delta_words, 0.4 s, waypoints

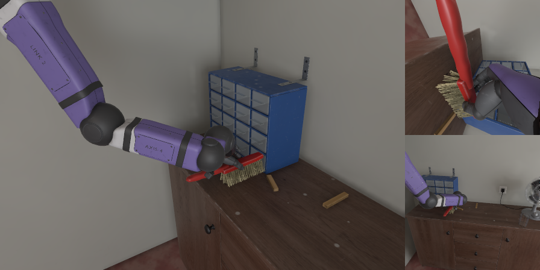R 83 486 758, 61 74 29, -49 6 87, 30, tips 15 21 122, 21 66 123, 4 66 123, -13 59 119, -27 60 108. Camera 579, -2 44 90, 100 5 0

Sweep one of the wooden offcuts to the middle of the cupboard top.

R right 4 down 36 near 1 tipaway 1 ccw 1 tipleft 1 close 15t501527490i499483496m500488495l500500500
